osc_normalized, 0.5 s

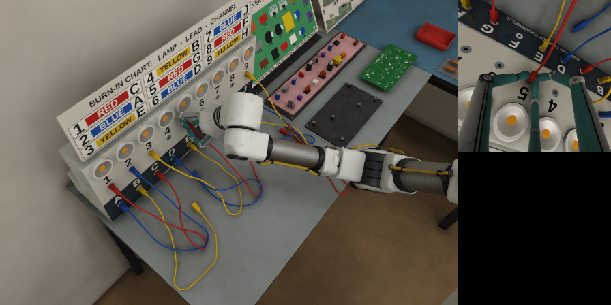R 726 -212 153, 66 -9 -74, 14 99 1, 6, tips 0 -16 199, 6 3 196, -4 3 197. Base. Camera 266 264 957, 32 -48 -82, -82 -57 1

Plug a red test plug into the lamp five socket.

[0.012, 0.001, -0.001, -0.003, -0.017, -0.002, 0.54, 0.000, -0.016, 0.013, -0.068, 0.044, -0.022, 0.100, 0.035, -0.046, 0.000, 0.000, 0.000]
